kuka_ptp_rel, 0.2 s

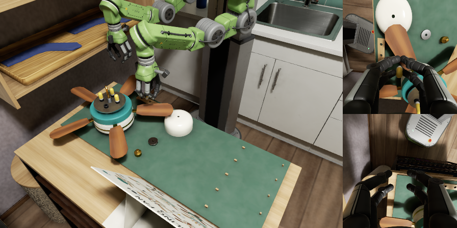R joints -6 -23 80 60 107 162 -3, 462 -155 138, 0 0 -100, -45 89 0, 31, tips 18 -24 146, 18 23 146, -18 23 146, -18 -23 146. L joints -1 -13 88 38 121 147 -35, 513 192 154, 0 0 -100, 92 40 0, 0, tips 19 7 146, 18 -6 146, -18 -15 147, -18 13 146. Torso joints 751. Base. Camera 888 878 786, -41 -59 -69, -81 59 -3

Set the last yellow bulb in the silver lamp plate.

R: PTP_REL {A1 0.01, A2 -0.08, A3 0.19, A4 -0.07, A5 -0.05, A6 0.06, A7 -0.07}
R: GRIP(31.2)
L: PTP_REL {A1 1.94, A2 12.07, A3 -2.87, A4 -10.51, A5 2.10, A6 -2.42, A7 -15.87}
